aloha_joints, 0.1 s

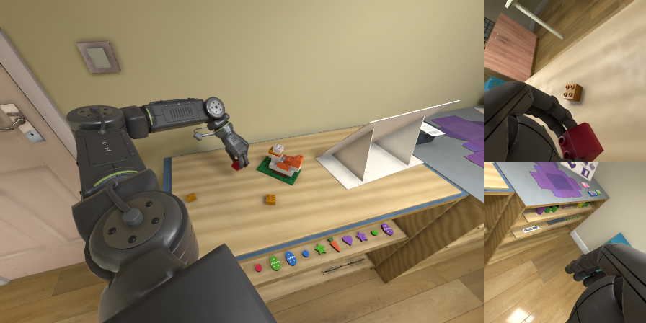R joints -11 123 19 108 104 -53 32, 503 -349 337, 0 0 -100, 100 0 0, 81, tips 13 -10 103, 18 89 104, 3 90 105, -11 90 102, -24 88 86. L joints 90 99 -101 93 127 -68 -99, 376 486 113, 19 5 -98, -20 98 1, 26, tips 12 -19 104, 21 -57 105, 6 -57 105, -8 -34 48, -18 -34 44. Torso joints 673. Base. Head 55 42. Camera 100 69 570, 43 61 -67, 82 -58 0
[1.567, 1.723, -1.764, 1.630, 2.220, -1.188, -1.729, 0.32, 0.012, -0.019, 0.104, 0.021, -0.057, 0.105, 0.006, -0.057, 0.105, -0.008, -0.034, 0.048, -0.018, -0.034, 0.044, -0.186, 2.141, 0.333, 1.880, 1.807, -0.924, 0.560, 1.00, 0.013, -0.010, 0.103, 0.018, 0.089, 0.104, 0.003, 0.090, 0.105, -0.011, 0.090, 0.102, -0.024, 0.088, 0.086, 0.673, 0.000, 0.000, 0.000, 0.957, 0.733]

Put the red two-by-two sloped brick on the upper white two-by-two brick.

[1.605, 1.731, -1.699, 1.751, 2.007, -0.964, -1.131, 0.14, 0.015, -0.048, 0.093, 0.018, -0.042, 0.101, 0.005, -0.043, 0.100, -0.008, -0.034, 0.048, -0.017, -0.034, 0.044, -0.185, 2.142, 0.335, 1.877, 1.811, -0.927, 0.557, 1.00, 0.013, -0.010, 0.103, 0.018, 0.089, 0.104, 0.003, 0.090, 0.105, -0.011, 0.090, 0.102, -0.024, 0.088, 0.086, 0.672, 0.000, 0.000, 0.000, 0.957, 0.733]
